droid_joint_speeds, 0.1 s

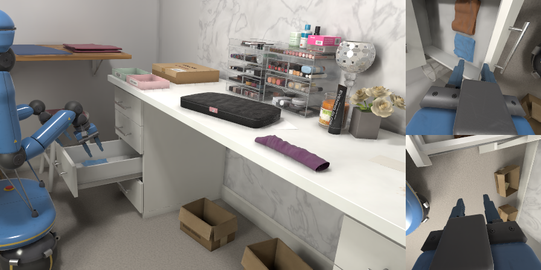R joints -26 -5 125 -10 -100 -67, 435 -85 491, 38 0 -93, 93 -1 38, 45. L joints 2 -30 133 1 -71 -92, 367 219 448, 53 -1 -85, -85 1 -53, 42. Torso joints 272. Base. Camera 1 -1637 1126, 52 79 -32, 85 -53 6

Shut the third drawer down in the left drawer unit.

[0.00, 0.00, 0.00, 0.00, 0.00, 0.00, 0.52, -0.29, -0.60, -0.02, -0.19, 0.91, 0.32, 0.58, 0.000, 0.000, 0.000, 0.00]
